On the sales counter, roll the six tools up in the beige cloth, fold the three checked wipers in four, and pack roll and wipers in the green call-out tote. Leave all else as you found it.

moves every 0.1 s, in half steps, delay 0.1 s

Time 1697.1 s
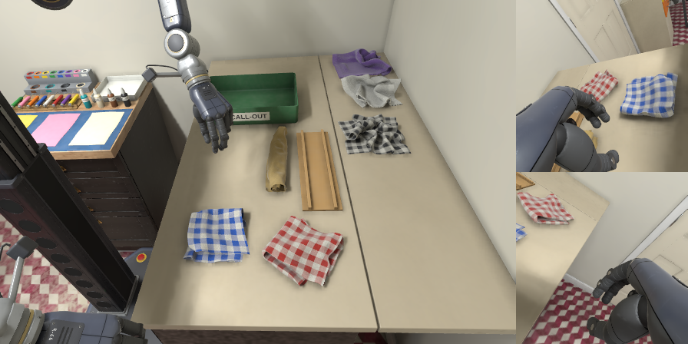C544 R438632292511599513599490494026t515526624i524567626m506567625r490540566l479539560e360524280 L464623403500598482440514579039t515480624i524426626m506427625r490460566l478461559e443518485

L498498504
hold
hold
hold
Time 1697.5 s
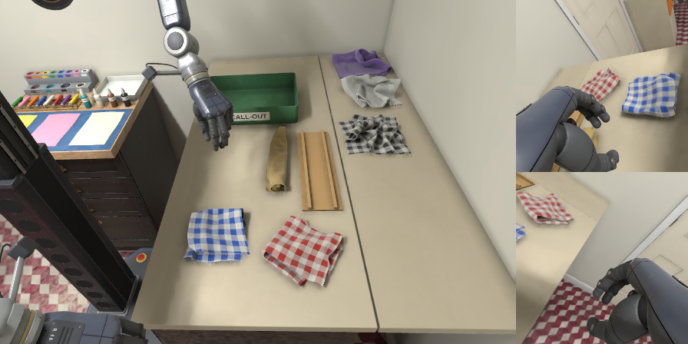C544 R439632292511599513599490494026t515526624i524567626m506567625r490540566l479539560e360524280 L464622404499598483439513578039t515480624i524426626m506427625r490460566l478461559e443517485

B500501500
B500503500
B500506500
B500507500
B500508500
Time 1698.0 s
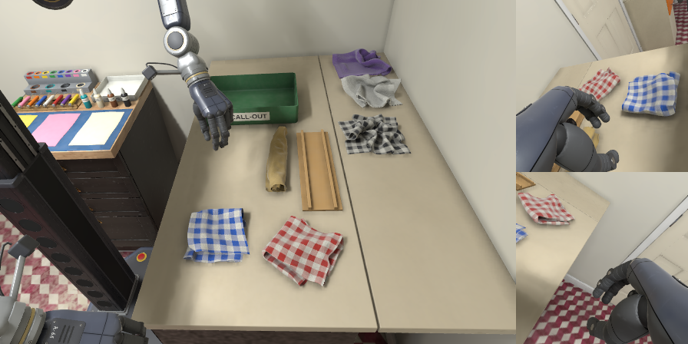C544 R439632293511599513599490494026t515526624i524567626m506567625r490540566l479539560e360524281 L464622405499599483439513578039t515480624i524426626m506427625r490460566l478461559e443517486

B500509500
B500510500
B500509500
B500508500
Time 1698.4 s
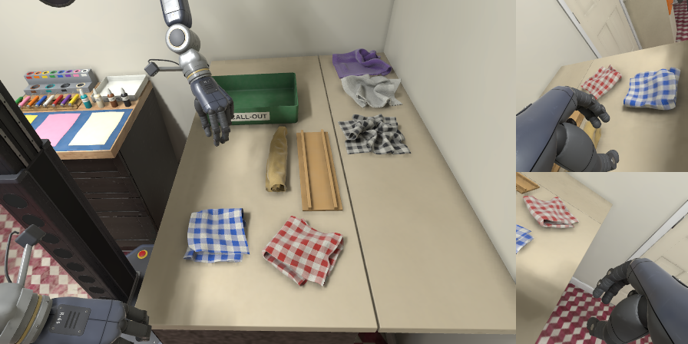C544 R439632298511599513599490494026t515526624i524567626m506567625r490540566l479539560e360524285 L464622409499598483439513578039t515480624i524426626m506427625r490460566l478461559e443517490

B500506500
B500504500
hold
hold
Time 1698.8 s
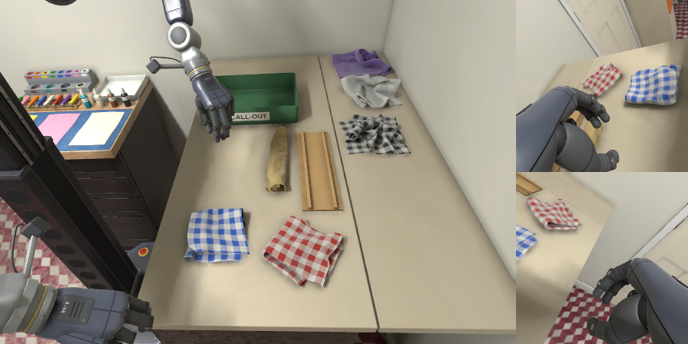C544 R439632301511599513599490494026t515526624i524567626m506567625r490540566l479539560e360524288 L464622412499598483439514578039t515480624i524426626m506427625r490460566l478461559e443517493

hold
hold
hold
hold
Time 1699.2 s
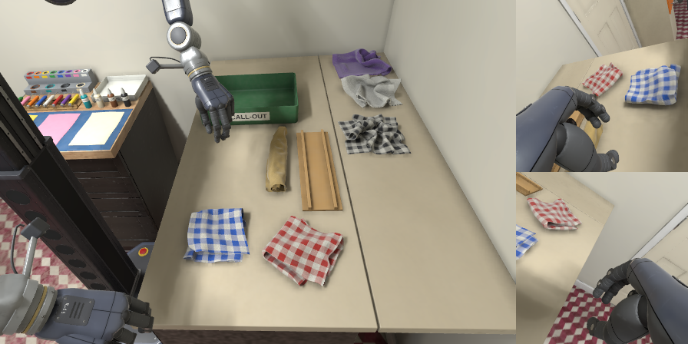C544 R439632300511599513599490494026t515526624i524567626m506567625r490540566l479539560e360524288 L464622412499598483439513578039t515480624i524426626m506427625r490460566l478461559e443517493

hold
hold
hold
hold
hold
